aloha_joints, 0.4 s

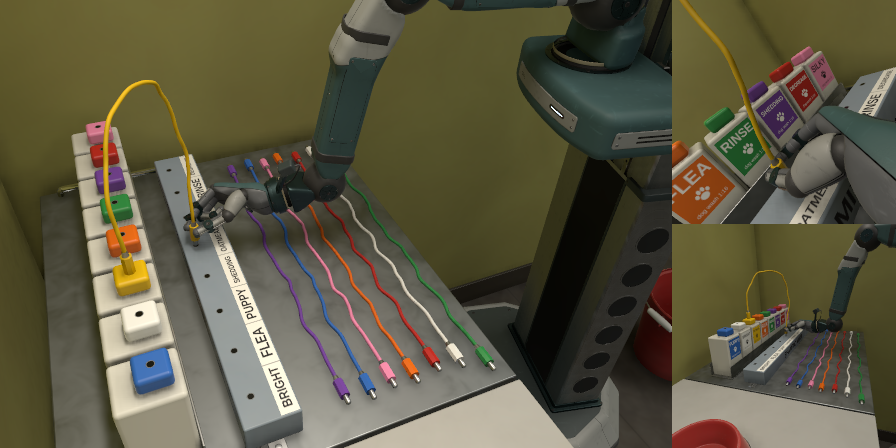R joints -3 77 90 -65 82, 740 71 85, 73 63 -25, 65 -76 -2, 1, tips 16 36 124, 16 59 125, 7 45 63. Torso joints 742. Base. Camera 636 862 726, -13 -76 -64, -99 16 1
[-0.052, 1.346, 1.577, -1.137, 1.430, 0.01, 0.016, 0.036, 0.124, 0.016, 0.059, 0.125, 0.007, 0.045, 0.063, 0.742, 0.000, 0.000, 0.000]

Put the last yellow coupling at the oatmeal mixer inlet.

[-0.052, 1.360, 1.564, -1.137, 1.429, 0.00, 0.020, 0.058, 0.115, 0.020, 0.035, 0.115, 0.007, 0.045, 0.063, 0.742, 0.000, 0.000, 0.000]
